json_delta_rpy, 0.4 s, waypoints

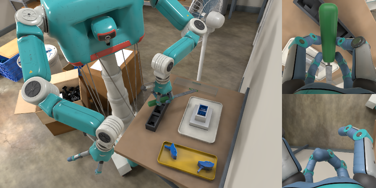R 529 -281 122, -16 -40 -90, 33 84 -43, 72, tips 0 -102 102, 31 0 124, 0 -17 79, -32 0 123. L 410 100 124, -1 -3 -100, -85 -53 3, 33, tips 0 22 122, 24 0 122, 0 -24 122, -23 0 122. Base. Camera 922 -234 813, -63 28 -72, 50 86 -10

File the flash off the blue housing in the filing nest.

{"right": {"thumb": {"thumb_x": 0.0, "thumb_y": 0.5, "thumb_z": -0.4}, "index": {"index_x": 0.6, "index_y": 0.0, "index_z": 0.2}, "middle": {"middle_x": 0.0, "middle_y": 0.0, "middle_z": 0.6}, "ring": {"ring_x": -0.4, "ring_y": 0.0, "ring_z": 0.5}}, "left": {"position": {"x": 43.7, "y": 63.8, "z": -7.9}, "rotation": {"roll": -1.3, "pitch": -0.2, "yaw": -32.2}, "grip": 0.14, "thumb": {"thumb_x": 0.0, "thumb_y": -26.3, "thumb_z": -16.8}, "index": {"index_x": -37.0, "index_y": 0.0, "index_z": -25.9}, "middle": {"middle_x": 0.0, "middle_y": 37.0, "middle_z": -26.0}, "ring": {"ring_x": 36.5, "ring_y": 0.0, "ring_z": -25.9}}}
